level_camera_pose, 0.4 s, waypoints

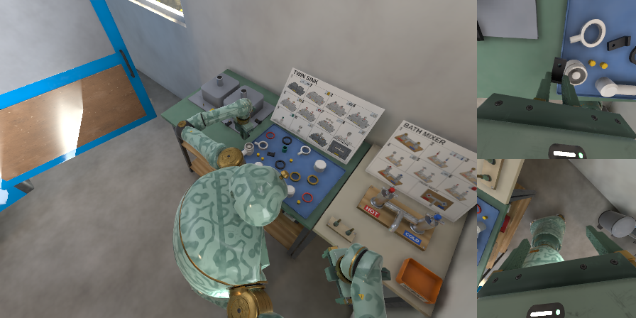R 265 776 92, 0 100 0, 11 0 -99, 110. L 4 960 806, 1 100 -1, 62 -1 -79, 21. Base. Camera 1067, -2 83 56, 100 3 0
R566694273500600500511500401110 L501740451501600499562499421021 B500500500

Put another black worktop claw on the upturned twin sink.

R566694273500600500512500401110 L490742451500600499574500432013
